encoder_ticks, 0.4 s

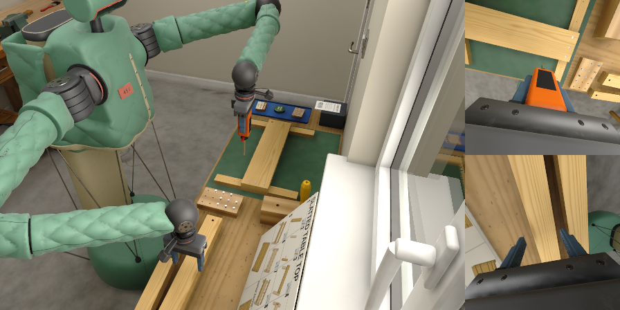R joints 102 83 -115 122 -96 78 -50, 581 -496 80, 0 0 -100, -100 0 0, 69. L joints 103 34 -98 124 97 -84 88, 593 19 225, 2 1 -100, 0 -100 -1, 42. Torso joints 602. Base. Camera 903 -1049 1009, -24 73 -64, 95 32 0
3210,2991,743,3437,954,2938,1474,69,3216,2438,932,3454,3151,1096,3052,42,602,0,0,2048

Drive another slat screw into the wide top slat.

3210,2990,743,3438,953,2937,1475,69,3213,2311,948,3427,3158,1107,3152,32,602,0,0,2048
